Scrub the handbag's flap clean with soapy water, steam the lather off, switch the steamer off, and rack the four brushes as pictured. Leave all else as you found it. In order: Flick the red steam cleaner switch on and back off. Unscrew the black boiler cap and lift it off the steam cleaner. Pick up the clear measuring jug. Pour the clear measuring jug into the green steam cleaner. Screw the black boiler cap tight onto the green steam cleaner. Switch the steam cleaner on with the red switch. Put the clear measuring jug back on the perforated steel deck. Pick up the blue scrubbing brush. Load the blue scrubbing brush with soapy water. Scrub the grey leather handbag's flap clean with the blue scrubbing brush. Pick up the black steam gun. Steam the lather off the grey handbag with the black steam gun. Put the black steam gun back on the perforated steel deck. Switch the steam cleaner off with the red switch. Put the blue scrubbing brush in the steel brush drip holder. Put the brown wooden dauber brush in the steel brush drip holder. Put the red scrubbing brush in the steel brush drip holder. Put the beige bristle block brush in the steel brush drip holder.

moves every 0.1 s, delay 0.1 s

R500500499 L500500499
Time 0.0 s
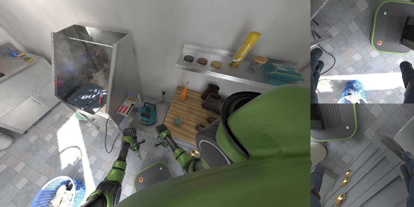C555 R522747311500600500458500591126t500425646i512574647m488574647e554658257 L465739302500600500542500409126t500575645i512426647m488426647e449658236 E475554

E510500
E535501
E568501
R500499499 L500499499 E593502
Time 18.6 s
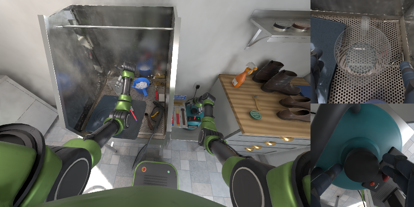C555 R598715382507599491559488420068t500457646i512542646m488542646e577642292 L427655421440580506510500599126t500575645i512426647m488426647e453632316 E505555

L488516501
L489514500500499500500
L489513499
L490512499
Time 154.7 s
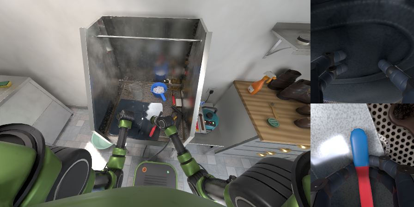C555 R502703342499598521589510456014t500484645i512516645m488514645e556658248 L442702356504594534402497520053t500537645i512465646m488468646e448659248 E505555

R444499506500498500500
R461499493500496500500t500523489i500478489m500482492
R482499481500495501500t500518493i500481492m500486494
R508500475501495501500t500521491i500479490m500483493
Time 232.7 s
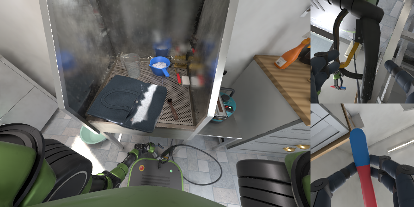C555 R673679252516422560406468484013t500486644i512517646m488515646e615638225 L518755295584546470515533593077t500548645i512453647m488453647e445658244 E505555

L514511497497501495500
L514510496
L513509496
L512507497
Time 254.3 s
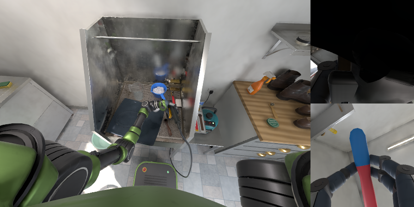C555 R673679251516422560406468484013t500486644i512517646m488515646e615638225 L545667351592524469534414537000t500495641i512501640m488486643e459653281 E505555

L499507501506505513500
L500510502508507518500
L500512502509508520500
L500512502509509520500
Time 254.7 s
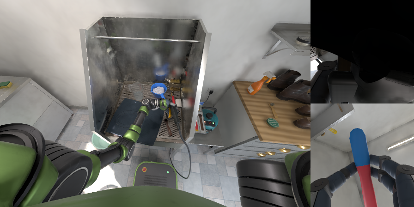C555 R673679251516422560406468484013t500486644i512517646m488515646e615638225 L545670352586539467549417528000t500495641i512501640m488486643e460652285 E505555

L500511502510509521500
L500511502510508521500
L500511502510508521500
L500512502510508521500
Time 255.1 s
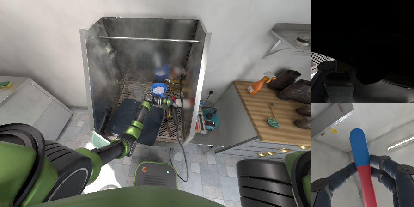C555 R673679251516422560406468484013t500486644i512517646m488515646e615638225 L545675352570562465569429513000t500495641i512501640m488486643e463650289 E505555

L500512502510508521500
L500512502511508521500
L501512502511509521500
L501514502511509522500
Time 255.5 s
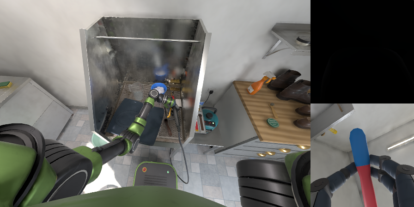C555 R673679251516422560406468484013t500486644i512517646m488515646e615638225 L545680353550581469585447498000t500495641i512501640m488487643e467647293 E505555

L502516502511508521500t500489495i500520485m500511497
L503521501509507518500
L504525500508506514500
L505528499505504509500
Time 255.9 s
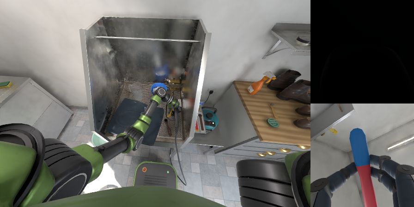C555 R673679251516422560406468484013t500486644i512517646m488515646e615638225 L546687354528593475593468485000t500495641i512501640m488487643e473644295 E505555

L504527499503502505500
L503519499
hold
hold
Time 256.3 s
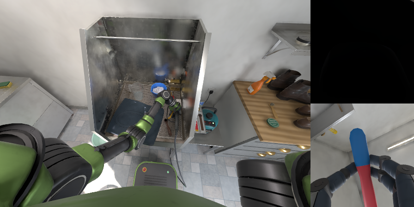C555 R673679251516422560406468484013t500486644i512517646m488515646e615638225 L547695354522595477595474481000t500495642i512501640m488488643e474643296 E505555

L499499499501500501500
hold
L499498499501500502500
hold
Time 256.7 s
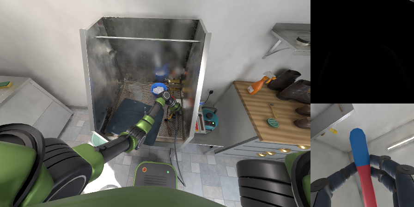C555 R673679251516422560406468484013t500486644i512517646m488515646e615638225 L547696354521595478595475482000t500495642i512501640m488488643e474644296 E505555

hold
L499498499501501501500
hold
hold
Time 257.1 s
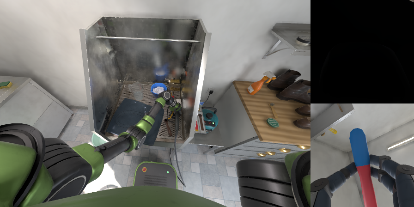C555 R673679251516422560406468484013t500486644i512517646m488515646e615638225 L547696354520595478595476481000t500495642i512501640m488488643e475643296 E505555

E493501
E473505
E442510
E408515
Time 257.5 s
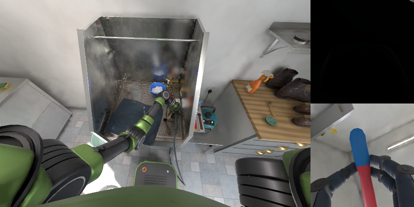C556 R672679261513422561408468479013t500486644i512517646m488515646e615638231 L540695357521596479596476486000t500495642i512501640m488488643e471643294 E502556

E379520
E360523
E352524
Lt500490495i500519485 E356523
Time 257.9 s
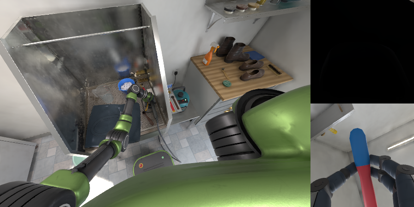C561 R629678351477422558435468431013t500486644i512517646m488515646e599636295 L467694358529596494588476542000t500495642i512501640m488488643e444642268 E468561

E372521
E399517
Li500518485 E435511
Lt500491495
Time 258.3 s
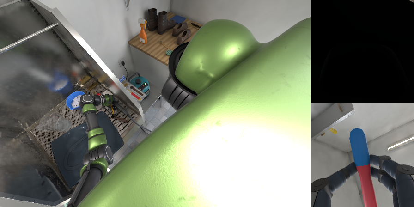C566 R562677398453422541473468409013t500486644i512517646m488515646e561635334 L415693329528596508559476577000t500495641i512501640m488488643e436641238 E441566

hold
Li500517486
Lt500492495m500510497
Li500516486
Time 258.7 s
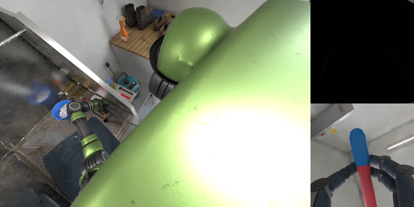C566 R555677400451422539478468408013t500486644i512517646m488515646e556635336 L411693325528596510555476580000t500496641i512501639m488488643e436641236 E438566

Lm500509497
Lt500492495i500515486
Lt500492496i500516486
Lt500491496i500517486
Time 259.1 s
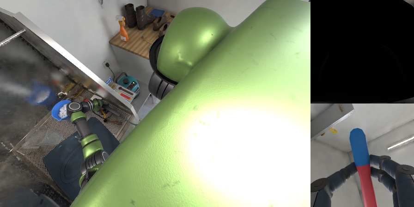C566 R555677400451422539478468408013t500486644i512517646m488515646e556635336 L411693325528596510555476580000t500496640i512501638m488489643e436641235 E438566

E510498
Lt500490497i500518487 E533494
E565489
Lt500490496 E598484
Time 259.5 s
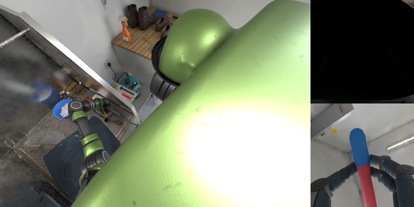C566 R566677396454422542471468410013t500486644i512517646m488515646e563635332 L417693331528596508560476576000t500496641i512501639m488489643e436641240 E442565

Lt500489495i500519486 E626480
Lt500490495 E643477
Li500518486 E649476
E641477
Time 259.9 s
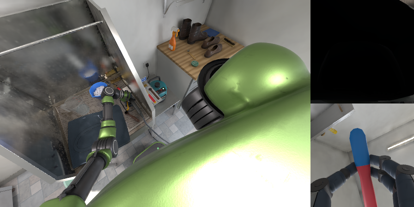C560 R645678331486422561425468442013t500486644i512517646m488515646e606637279 L486694362528596490593476528000t500496641i512501639m488489643e449642276 E477560

Lt500491495 E623480
Li500517486 E593484
Lt500492495m500508497 E558490
Li500516486
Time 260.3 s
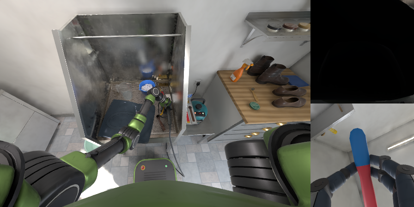C556 R671679262512422561408468478013t500486644i512517646m488515646e615638232 L540695357521596480596476487000t500496641i512501639m488489643e471643294 E501556

hold
Lt500493496
Li500515487
hold
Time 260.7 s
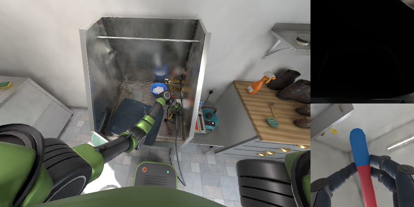C555 R673679251516422560406468484013t500486644i512517646m488515646e615638225 L547696354520596478595476481000t500496640i512501638m488489643e475643296 E505555

Lt500494496i500514487
L499500499500500500500t500496497i500510490m500505498
L500504499t500502499i500501497m500501499
L501508500t500506500i500494501m500497500
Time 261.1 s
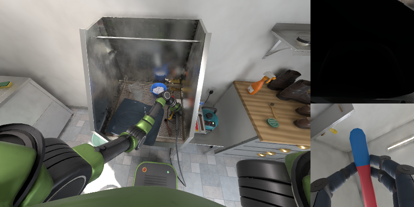C555 R673679251516422560406468484013t500486644i512517646m488515646e615638225 L547696354520596478595476481000t500497639i512500637m488490643e475644296 E505555

L502511500t500507501i500493502m500496501
L503512500t500508502i500493502m500495501
L503513500t500509502i500491502m500495501
L503513500t500528506i500476507m500485502
